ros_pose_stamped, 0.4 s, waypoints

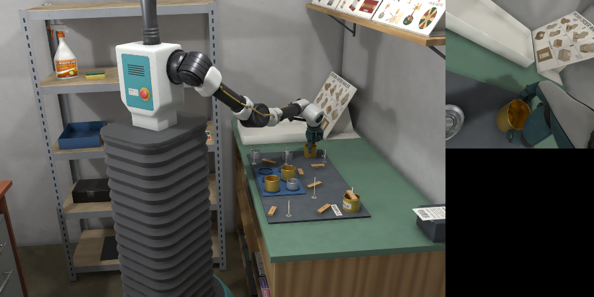R 618 -360 52, 0 0 -100, 94 35 0, 53, tips 15 11 125, 24 80 125, 6 79 125, -9 40 65, -22 39 59. Base. Camera -1217 -1194 850, 75 55 -37, 58 -81 -3
pose: {position: {x: 0.6182, y: -0.3598, z: 0.0518}, orientation: {x: 0.571, y: 0.821, z: -0.002, w: 0.001}}
gripper: {position: 0.0531}
thumb: {thumb_x: 0.0150, thumb_y: 0.0114, thumb_z: 0.1246}
index: {index_x: 0.0238, index_y: 0.0798, index_z: 0.1255}
middle: {middle_x: 0.0063, middle_y: 0.0792, middle_z: 0.1253}
ring: {ring_x: -0.0095, ring_y: 0.0402, ring_z: 0.0654}
little: {little_x: -0.0216, little_y: 0.0392, little_z: 0.0588}
base: {forward: 0.0000, left: 0.0000, turn_left: 0.000}

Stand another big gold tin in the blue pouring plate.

pose: {position: {x: 0.5979, y: -0.3689, z: 0.0722}, orientation: {x: 0.567, y: 0.824, z: 0.002, w: 0.000}}
gripper: {position: 0.0373}
thumb: {thumb_x: 0.0158, thumb_y: 0.0212, thumb_z: 0.1237}
index: {index_x: 0.0229, index_y: 0.0742, index_z: 0.1251}
middle: {middle_x: 0.0063, middle_y: 0.0742, middle_z: 0.1243}
ring: {ring_x: -0.0094, ring_y: 0.0402, ring_z: 0.0608}
little: {little_x: -0.0204, little_y: 0.0402, little_z: 0.0546}
base: {forward: -0.0001, left: -0.0001, turn_left: 0.000}
